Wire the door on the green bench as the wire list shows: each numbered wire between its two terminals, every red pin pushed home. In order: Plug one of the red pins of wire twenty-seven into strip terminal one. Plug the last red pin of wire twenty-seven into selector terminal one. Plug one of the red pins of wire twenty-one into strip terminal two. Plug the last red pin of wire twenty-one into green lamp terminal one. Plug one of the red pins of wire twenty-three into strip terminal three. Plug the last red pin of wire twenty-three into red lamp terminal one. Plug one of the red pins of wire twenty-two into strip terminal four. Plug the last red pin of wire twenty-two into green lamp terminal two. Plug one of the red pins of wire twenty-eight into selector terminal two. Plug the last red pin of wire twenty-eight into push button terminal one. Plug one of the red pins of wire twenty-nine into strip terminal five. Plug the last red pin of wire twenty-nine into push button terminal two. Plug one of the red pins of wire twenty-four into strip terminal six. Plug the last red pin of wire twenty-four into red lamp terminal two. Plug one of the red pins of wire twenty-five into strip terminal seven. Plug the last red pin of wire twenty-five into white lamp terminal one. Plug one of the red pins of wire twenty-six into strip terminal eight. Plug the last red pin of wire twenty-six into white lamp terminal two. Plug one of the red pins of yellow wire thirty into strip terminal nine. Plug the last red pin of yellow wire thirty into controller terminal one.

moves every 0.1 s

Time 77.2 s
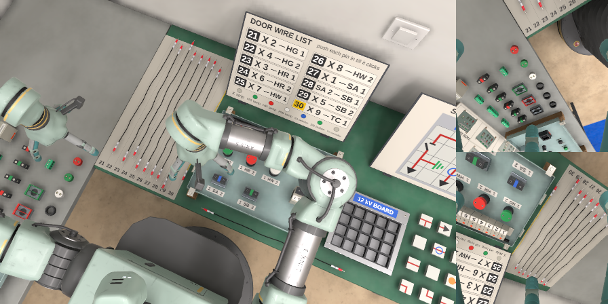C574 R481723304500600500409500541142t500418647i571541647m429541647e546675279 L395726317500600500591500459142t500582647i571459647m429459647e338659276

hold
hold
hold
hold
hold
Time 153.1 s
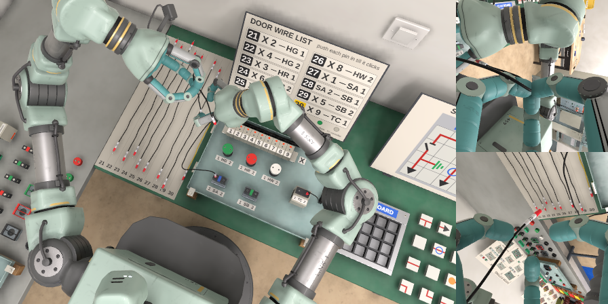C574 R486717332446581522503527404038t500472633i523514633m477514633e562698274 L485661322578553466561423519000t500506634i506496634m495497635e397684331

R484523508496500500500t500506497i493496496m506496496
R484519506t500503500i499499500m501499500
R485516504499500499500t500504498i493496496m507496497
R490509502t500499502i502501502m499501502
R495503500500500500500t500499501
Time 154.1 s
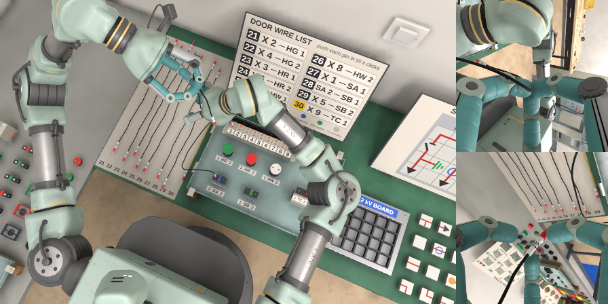C574 R479726336446582518503523403032t500476632i521512633m479512633e556703278 L485661322578553466561423519000t500506634i506496634m495497635e397684331

R505498498t500504500i497498500m503498500
Rt500504500i496498500m504498500
R503498498t500503501i497498501m503498501
R501498498i496498501m504498501
Rt500503500i496498500m504498500
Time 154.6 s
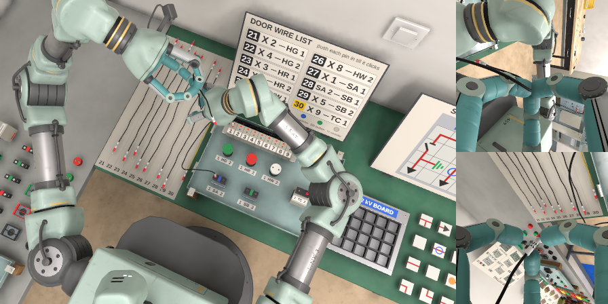C574 R480726336446582518503523403019t500482633i515509633m485509633e557703277 L485661322578553466561423519000t500506634i506496634m495497635e397684331

Rt500504500i496497500m504497500
Rt500504500i496497500m505497500
Rt500504500i496497500
Rt500504500i496498500m505497500
Rt500504500i495498500m505497500
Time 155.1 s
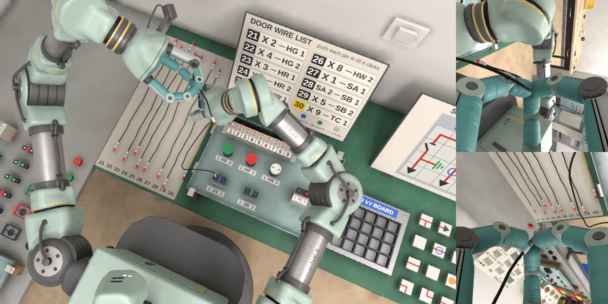C574 R480726336446582518503523403006t500488633i509505633m491505633e557703277 L485661322578553466561423519000t500506634i506496634m495497635e397684331

Rt500504500i495498500m505497500
Rt500499500i495497500m500500499
Rt500504497i495497496m507496494
Rt500512491i487492487m516490485
Rt500517486i482490479m522487478
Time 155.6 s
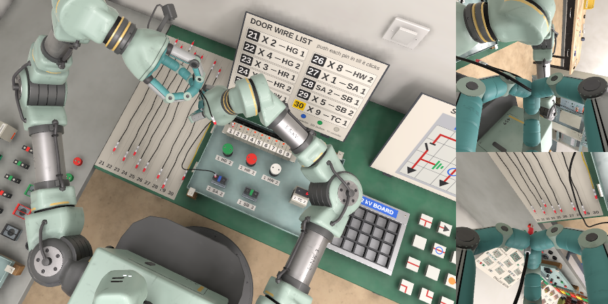C574 R480726336446582518503523403000t500490632i505503632m494505632e557703277 L485661322578553466561423519000t500506634i506496634m495497635e397684331

Rt500513491i485492485m517489484
R502499498500500499500 L501501499e504505501
R511504500499500496500 L502510503
R521510503498500492500m517488484 L503521509
R530515505496500488500 L503530514
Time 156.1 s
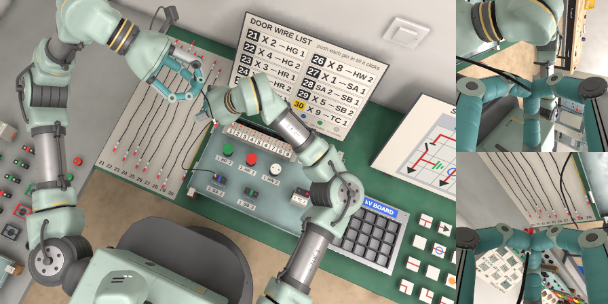C574 R485728337451586517504522402000t500490632i505503632m494505632e558701277 L485666324578553466561423519000t500506634i506496634m495497635e397687332

R532517506496499486500 L503534517
R533517506496499486500 L503536518
R533518506496499486500 L503536517
R532520505496500486500 L502538516
R530523504497500487500 L499541515
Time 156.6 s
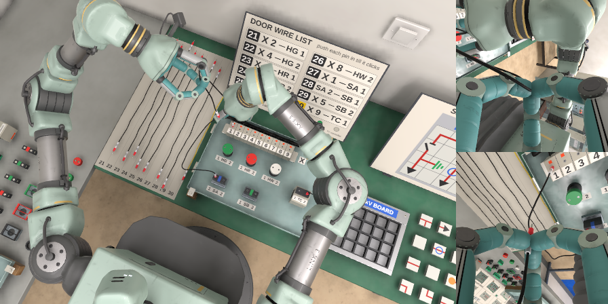C574 R498736340468594511509514401000t500490632i505503632m494505633e557695277 L486681332578553466561423519000t500506634i506496634m495497635e394698332

R525528503497500489500 L494546515
R520532503498500491500 L489550514
R513536501498500493500 L482553513
R508538500499500494500 L477555511
R504539499499500496500 L473556511
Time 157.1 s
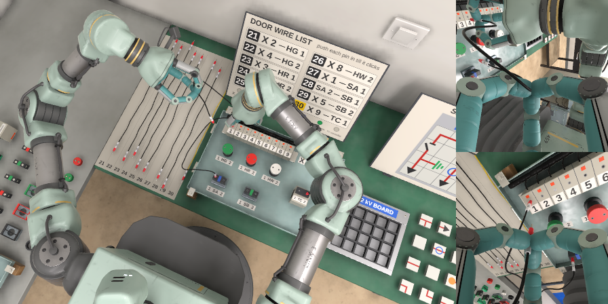C574 R507753341482598507510509401000t500490632i505503632m494505633e556699278 L479706339578553466561423519000t500506634i506496634m495497635e385712329

R503538499499500497500 L472556510
R503536499500500498500i484492484 L474553510
R502531498500500498500 L477546508
R502520498 L486530505
R501508498500500499500
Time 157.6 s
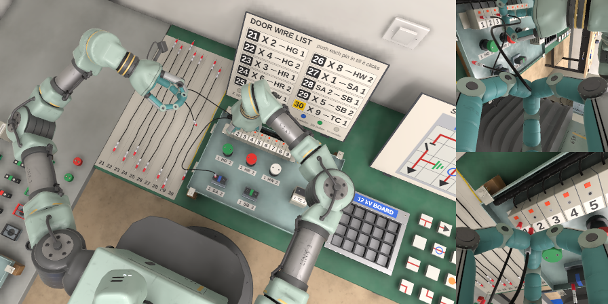C574 R508767341485599506511508401000t500490632i505503632m494505633e555707278 L469726344578553466561423519000t500506634i506496634m495497635e373722322

hold
hold
hold
R500499499 L500498498
hold
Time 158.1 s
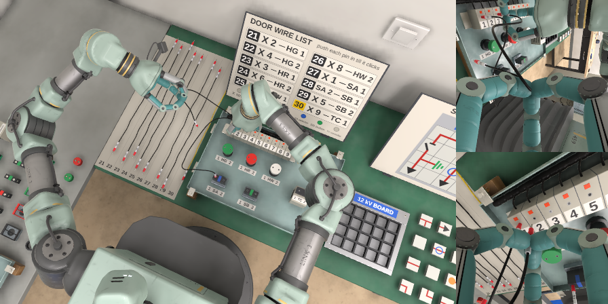C574 R508767341486599506511508401000t500490632i505503632m494505633e555707278 L469727343578553466561423519000t500506634i506496634m495497635e373722322

hold
hold
Rm516487485 L501498498
hold
hold
R502503498499500500500
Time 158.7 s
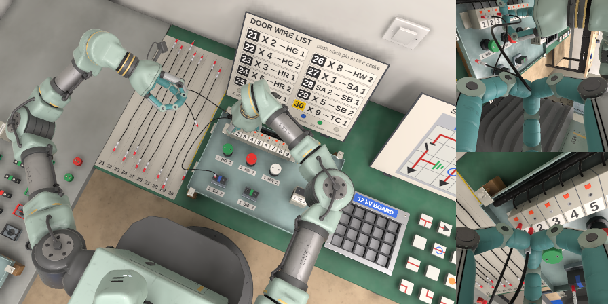C574 R508767341486599506511508401000t500490632i505503632m494505633e555707278 L469726343578553466561423519000t500506634i506496634m495497635e373722322

R503507498497500501500
R502509498
R500507498497500501500
R499505498
R498504497e494508502
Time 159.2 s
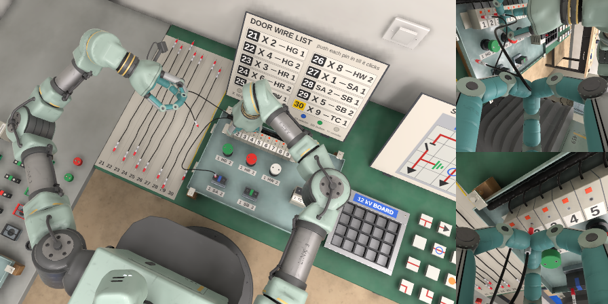C574 R508771341485599502511504401000t500490632i505503632m494505633e553709279 L469726344578553466561423519000t500506634i506496634m495497635e373722322

R498503497 Le505504501
R498503497
R499503498
R500504498
R501506498t500513490i483491482m517486483
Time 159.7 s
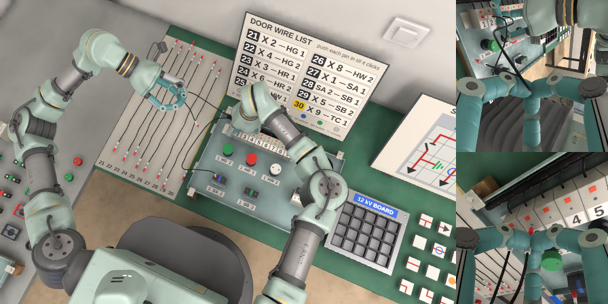C574 R507772341485599502511504401000t500490632i505503632m494505633e553711279 L469726343578553466561423519000t500506634i506496634m495497635e374723322

R501509498t500515488i481490479m519485480
R502513499t500517487i479489477m521484478
R501516499t500518486i478489475m522484476
R501515498 L501499499
Ri479488477m523485475
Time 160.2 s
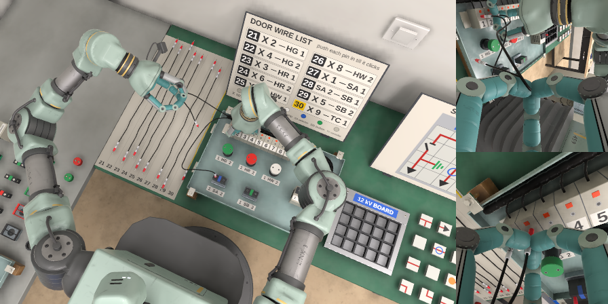C574 R507775341485599503511505401000t500490632i505503631m493505632e553713279 L469726343578553466561423519000t500506634i506496634m495497635e374723322

hold
R501511498
hold
R501510498t500514490i483490484m519488483
R501505498t500505497i493496495m507495495
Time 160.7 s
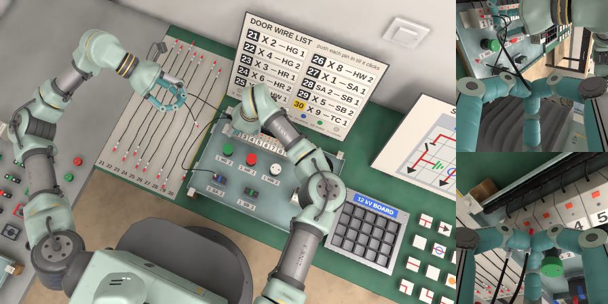C574 R508775341484599503511505401000t500490632i505503631m493505632e553713279 L469726343578553466561423519000t500506634i506496634m495497635e374723322

R501499498t500499500i501500500m500500501
R500498498t500498500i502501500m499501500
R500497498t500496500i503502500m497502500
R500497497t500496500i504502500m496502500
R501495497t500489501i512507501m488506500
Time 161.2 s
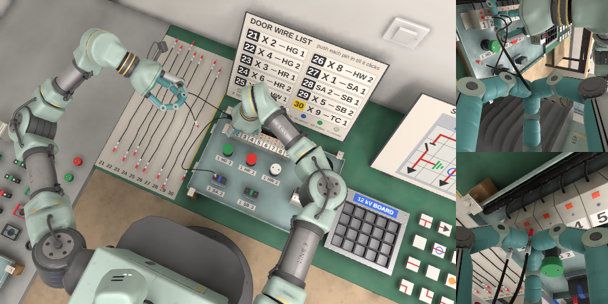C574 R508775341485599502511504401007t500486632i508504631m491507632e553712279 L469726344578553466561423519000t500506634i506496634m495497635e374723322

R501485497t500492501m490505500
R502474498i508505501m493503500
R503464498
R504459497500500501500t500498500i503502500m497501500 L502498498
R508455495502500503500t500492500i508505500m492504500 L512492496
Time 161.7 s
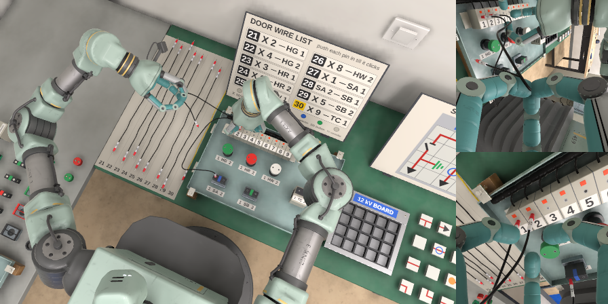C574 R508764341485599502511504401028t500477633i519511632m481511632e554705279 L469726343578553466561423519000t500506634i506496634m495497635e374723322

R514452492503500506500m493504500 L524484493
R523452485505500509500 L539476490
R531454478506500512500 L548473487
R537463469507500513500 L553473485
R540472462506500512500 L554476482
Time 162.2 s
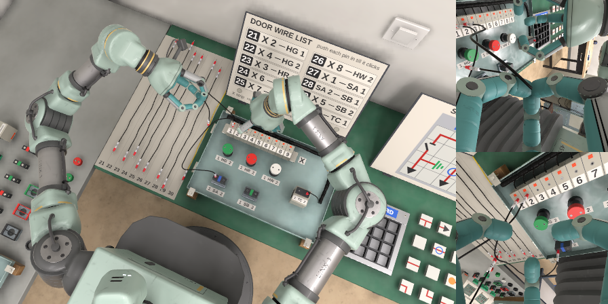C574 R518744334472595510509513401044t500470633i526515632m474515632e570698268 L485718340577553466561423519000t500506634i506496634m495497635e387720328

R540481456506500512500 L554482478
R540484454505500511500 L553488475500499499500
R540487454505500511500e540516445 L551496470
R538487456505500510500e534516445 L549501466
R528492463505500511500 L545508462
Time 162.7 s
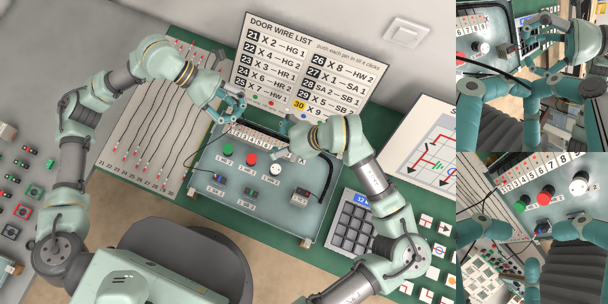C574 R536737315456588518506523403044t500470633i526515632m474515632e591704243 L509713329578553466561423520000t500506634i506496634m495497635e406719331

R516495472505500510500 L541512461
R498502487504500508500 L533513465
R486505499503500506500 L525510473
R484505504 L513506484
hold
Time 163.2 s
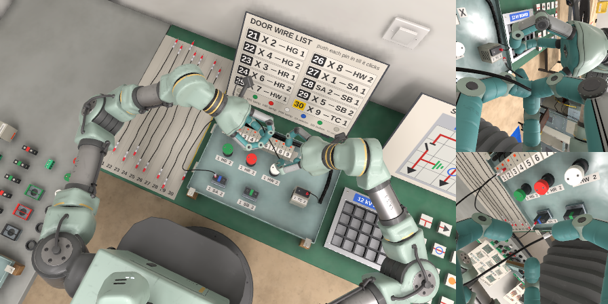C574 R536737310446581523503529404044t500470633i526515632m474515632e595710234 L523718315578553467561423520000t500506634i506496634m495497635e417724330

R496499501
hold
hold
hold
hold
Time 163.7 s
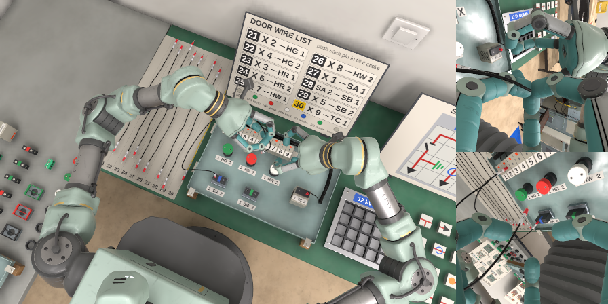C574 R536737310446581523503529404044t500470633i526515632m474515632e595711234 L523719315578553467561423520000t500506634i506496634m495497635e418724330

R498499500
L498499500
L498499500
R498499500
hold
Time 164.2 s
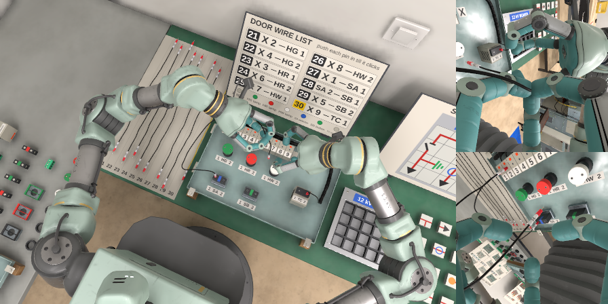C574 R536738310446581523503529404044t500470633i526515632m474515632e594711235 L523719315578553467561423520000t500506634i506496634m495497635e417724330

hold
R499498499
hold
hold
hold
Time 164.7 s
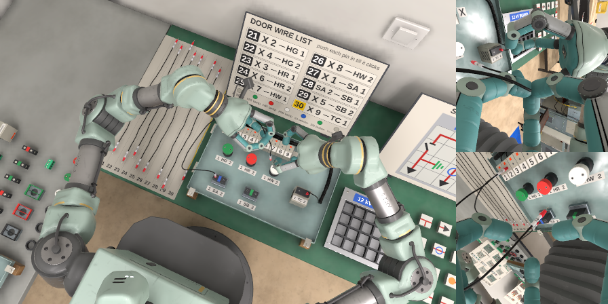C574 R535738310446581523503529404044t500470633i526515632m474515632e594711235 L523719315578553467561423520000t500506634i506496634m495497635e417724330

hold
hold
hold
R494510499498500497500t500503500i496498500m504497500
R488520499496500494500
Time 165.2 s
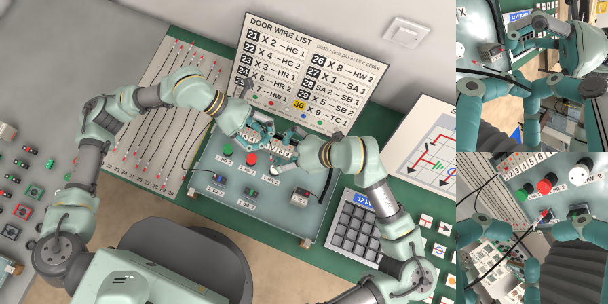C574 R535738310446581523503529404043t500471633i526515632m475515632e594711235 L523719315578553467561423520000t500506634i506496634m495497635e417724330

R483527500496500493500t500502500i498499500m501499500
R482525502497500495500t500506498i494496497m506497497
R483521503498500497500t500502500i499499500m501500500
R484516504t500505497i492496496m508496496
R489509503t500498501i501501501m499500501 L499499499
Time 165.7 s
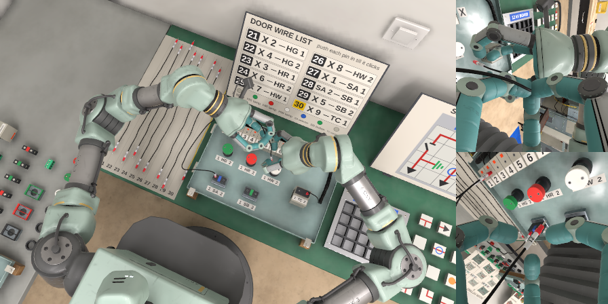C574 R528749311452586519505524403030t500476631i520511631m480511631e591714241 L523719315578553467561423520000t500506634i506496634m495497635e417724330

R494504501t500499501
Rm496502503
Ri502501501
hold
Rt500505500i497498501m504498500
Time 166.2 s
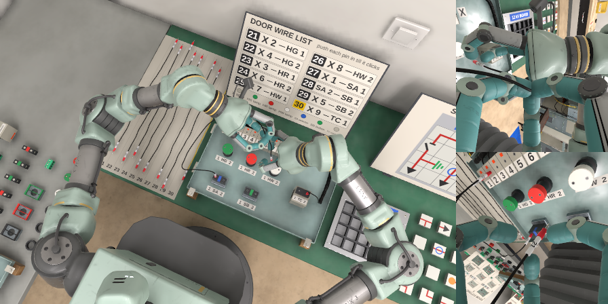C574 R527750312452586519505524403033t500475632i521513632m478512633e590715242 L523719315578553466561423520000t500506634i506496634m495497635e417724330

Rt500506500
Ri496497500m505497499
Rt500503500i495497500m505497500
Rt500503500i495497500m504498500
Rt500503500i495498500m504498500
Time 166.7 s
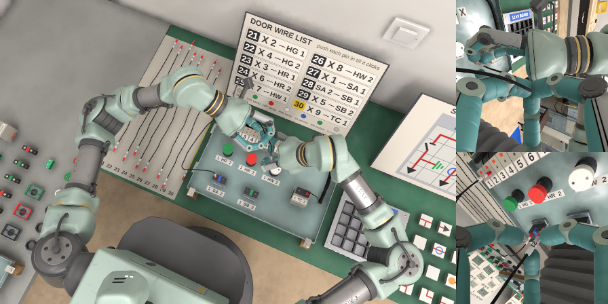C574 R527750312452586519505524403018t500482632i515508633m485508633e590715241 L523719315578553467561423520000t500506634i506496634m495497635e417724330

Rt500503500i495497500m505498500
Rt500504500i495497500m504498500
Rt500504500i495497500m504497500
Rt500504500i495497500m504497500
Rt500504500i495497500m504497500
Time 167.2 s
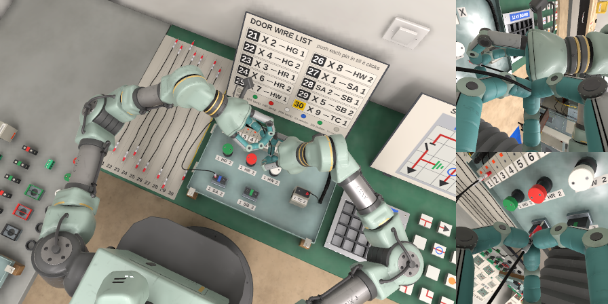C574 R527750312452586519505524403005t500488633i508505633m491505633e590715241 L523719315578553467561423520000t500506634i506496634m495497635e417724330

Rt500502500i495497500m502499500
Rt500506495i491495492m509495492
Rt500513489i484491483m518490482
R497499500500500499500t500513489i484491481m519489481 L497500500
R488500504499500497500t500512491i486492485m516490484 L485504506
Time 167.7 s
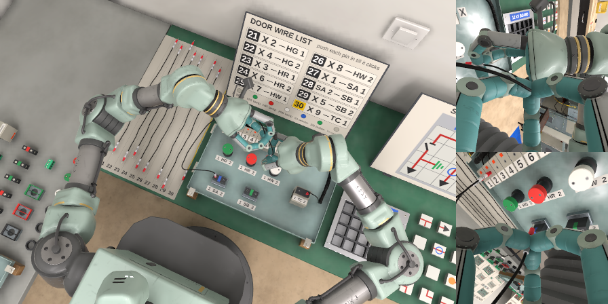C574 R527751312453586519505524403000t500490631i504503632m493505632e590715242 L523719315578553466561423520000t500506634i506496634m495497635e417724330

R477501509498500494500 L470510514
R466502515497500491500i485491485m517489484 L455516522
R460503518496500488500i485491484m517489483 L448519525e454514493
R458503518495500488500t500513490m518489482 L445521527e454512491
R458504517496500488500i484491483m518488482 L445521526e454510489
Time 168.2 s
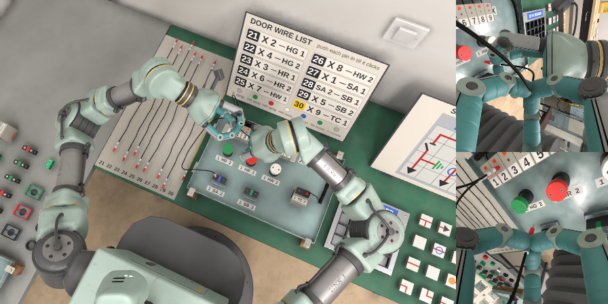C574 R512753319466593513508517402000t500490632i504503632m493505632e580711257 L503727326578553467560423520000t500506634i506496634m495497635e400729328

R459505517496500488500 L446523526e454508487
R461509516496500488500t500514489i483490482m519488481 L448526525
R466516514496500489500i483490481m519488480 L454533523
R473524511497500490500m520487480 L462538520
R483528507497500492500t500515488i482490480m520487479 L473541514
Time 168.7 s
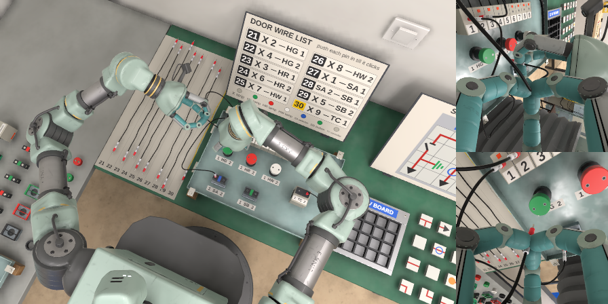C574 R497760326482598507510509401000t500490632i504503632m492505632e562706274 L482741337578552467560423520000t500506634i506496634m495497635e381733322

R491526503498500495500 L482537509
R497517500i481489479m521487478 L491525504
Rm521486477
Rt500516487i481489478
Ri480489477m522486476
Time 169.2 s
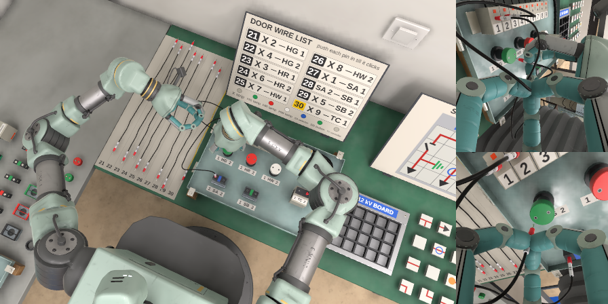C574 R496766326485599506511508401000t500490632i504503632m492505632e558709276 L479750339578553466561423520000t500506634i506496634m495497635e377736318

hold
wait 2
L502498498
R502498498
L503498497
hold
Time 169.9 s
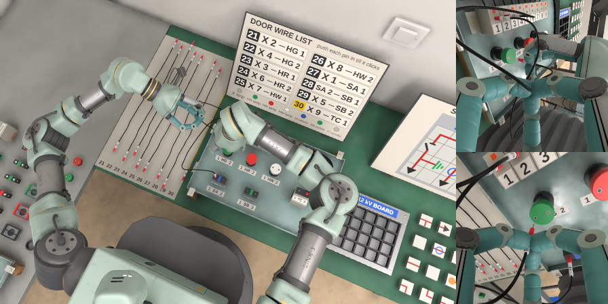C574 R496766326485599506511508401000t500490632i504503632m492505632e558709276 L479750338578553467561423520000t500506634i506496634m495497635e377736319

L501498498
hold
hold
R502503499500500501500
R503508499500500503500
R504510499500500504500
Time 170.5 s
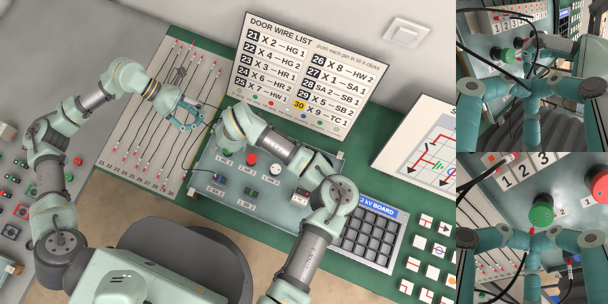C574 R497768326483598506511508401000t500490632i504503632m492505632e558710276 L479750338578553466561423520000t500506634i506496634m495497635e377736319

R502508499501500504500
R500505498
R498503498
R497503497 Lt500499497i497503496m503503495
R497503497 Lt500506499i503499498m496498498
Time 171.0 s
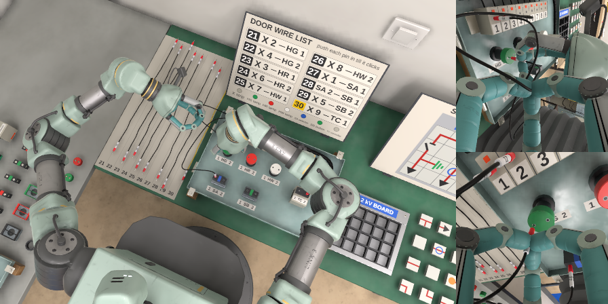C574 R496770326481598507510509401000t500490632i504503631m492505632e560713275 L479750338578553466561423520000t500507633i506496633m495497634e377736319

R498504497 Lt500510500i508496499m491495499
R500504498 Lt500510500i509495500m490494499
R501506499 Lm493496500
R501509499 L498497500t500502500i503498500m497498500
R501513499 L490491503
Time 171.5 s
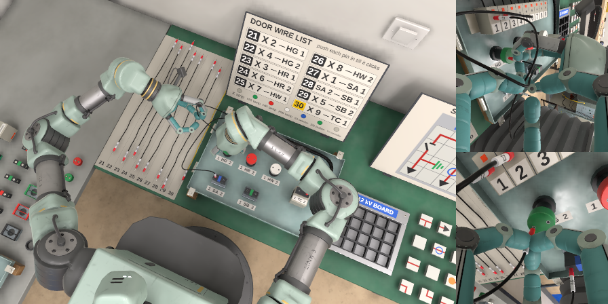C574 R496772326481598507510509401000t500490632i504502631m492505632e559715274 L479749338578553466561423520019t500518633i515491633m485491633e377736319

R501516498i480489479m522485476 L479485508
R501514498 L469482512499496503500
Rt500517486i480489478m523487477 L463484514497492506500
L464491513496487509500
L469498510495485511500
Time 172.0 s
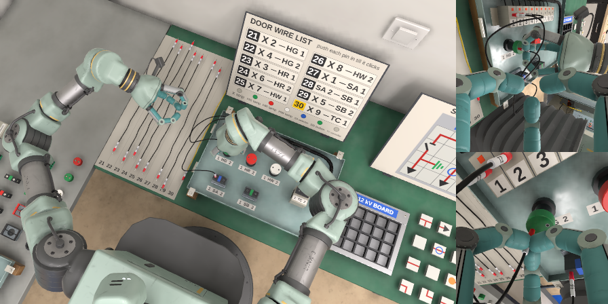C574 R496773326480598508510510401000t500489631i504502630m492505631e559716274 L466744343578556471563427527019t500517633i515491633m485491633e368729317

L475504507495483512500
L479506505494482513500
L480507504494482512500
L481507504494482512500
L480507505495482512500
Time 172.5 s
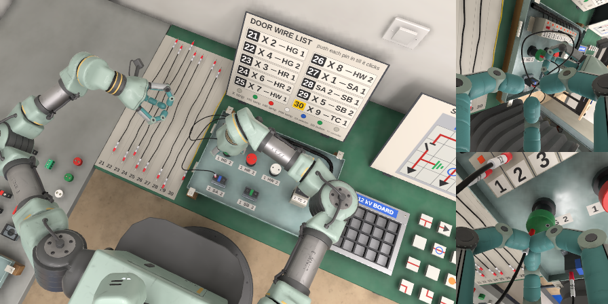C574 R496773326480598508510510401000t500490631i504502630m492505631e559716274 L454747347571570488564444552019t500517633i515491633m485491633e360725313

L481507505495482513500
L481507505494482513500
L481507504494482513500
L481508504494482512500
L481508504495482512500
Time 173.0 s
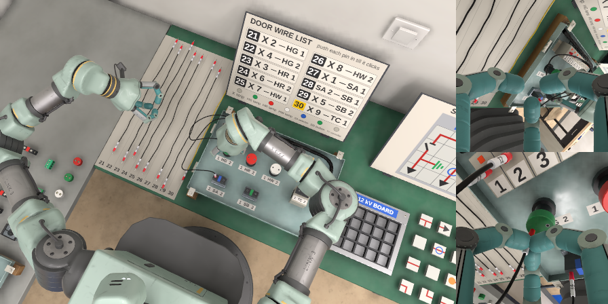C574 R496773326480598508510510401000t500490631i504502630m492505631e559716274 L445751349558581499556461573019t500517633i515491633m485491633e355720311

L482509505495482512500
L483509505494482513500
L483509504494482513500
L484509504494483513500
L484511503495483513500
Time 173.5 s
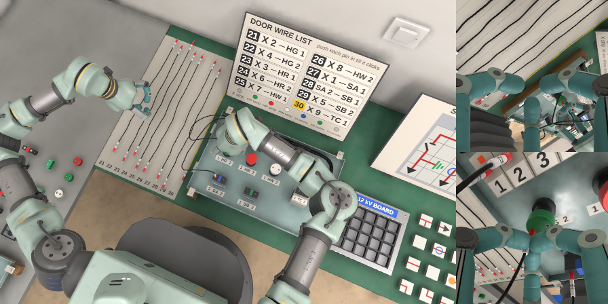C574 R496773326480598508510510401000t500490631i504502630m492505631e559716274 L437756352541591505539477589019t500517633i515491633m485491633e355717311

L485511504495482512500
L486513503495482512500
L487513503495482512500
L488515502494482513500
L489516502494482513500
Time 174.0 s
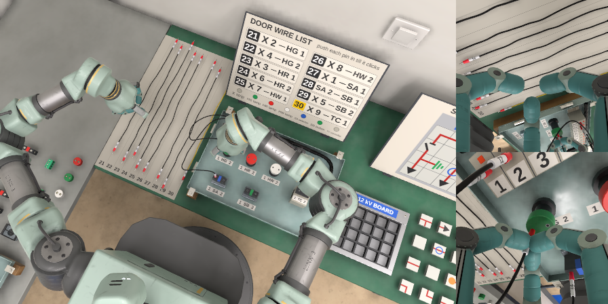C574 R496773326480598508510510401000t500490631i504502630m492505631e559716274 L430763353521598506515491598019t500517633i515491633m485491633e358717313

L491517502494482513500
L492519501495483513500
L493519501495483512500
L493518501495484511500
L495512501497488508500
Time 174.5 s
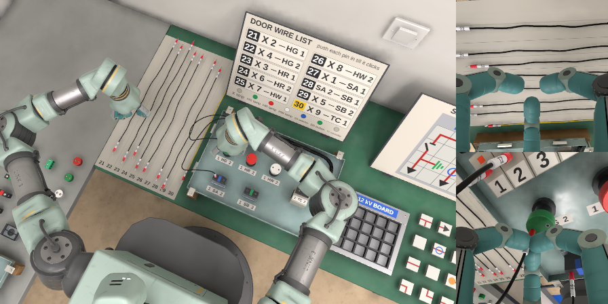C574 R496773326480598508510510401000t500490631i504502630m492505631e559716274 L425771354502600501490499600019t500517633i515491633m485491633e363718317

hold
hold
hold
L501499499
R500510498t500513490i484491485m518489484 L501500499500502500500
R500505498t500505497i494496496m507496496 L501504500499508500500
